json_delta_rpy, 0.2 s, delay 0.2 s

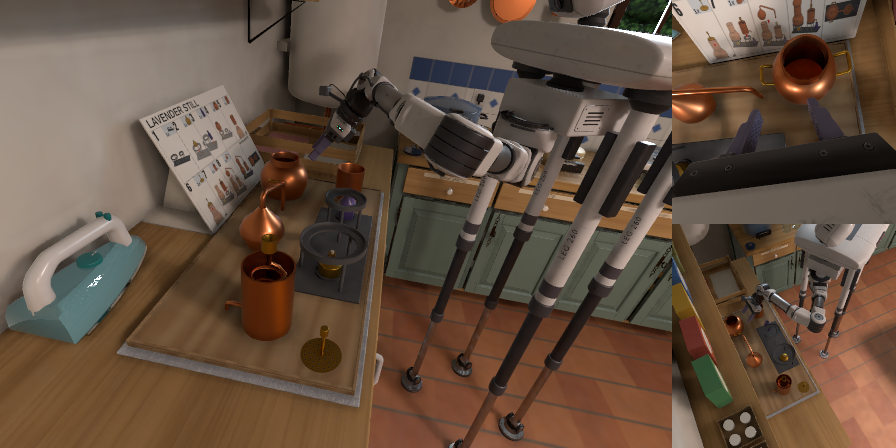R 642 -289 171, 50 -28 -82, -48 -88 2, 62. Base. Camera 1006 590 524, -39 -76 -52, -91 39 11

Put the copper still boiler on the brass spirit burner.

{"arm": {"position": {"x": 6.9, "y": -8.2, "z": 7.2}, "rotation": {"roll": -0.2, "pitch": -0.9, "yaw": -10.2}}}
